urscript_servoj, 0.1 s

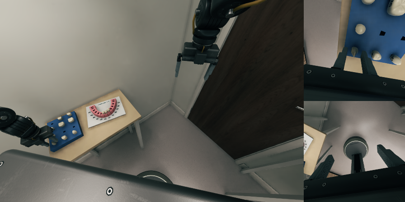R joints 144 -1 -143 97 -31 49 -172, 520 -85 422, 0 0 -100, 0 -100 0, 110. L joints 82 98 -118 104 -56 -7 -40, 232 630 63, -1 0 -100, 72 -69 0, 34. Torso joints 869. Base. Camera 125 14 700, 63 11 -77, 18 -98 0
servoj([2.5215, -0.0185, -2.4902, 1.6847, -0.5465, 0.8554, -3.0089]) # right
rq_move(0) # right
servoj([1.4398, 1.7100, -2.0597, 1.8216, -0.9694, -0.1246, -0.6981]) # left
rq_move(176) # left
set_torso([0.869])
set_base([0.000, 0.000, 0.0000])

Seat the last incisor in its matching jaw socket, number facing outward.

servoj([2.5230, -0.0170, -2.4896, 1.6877, -0.5465, 0.8541, -3.0082]) # right
servoj([1.4134, 1.6843, -2.0997, 1.8011, -0.9005, -0.1255, -0.6981]) # left
set_base([0.000, 0.000, -0.0003])
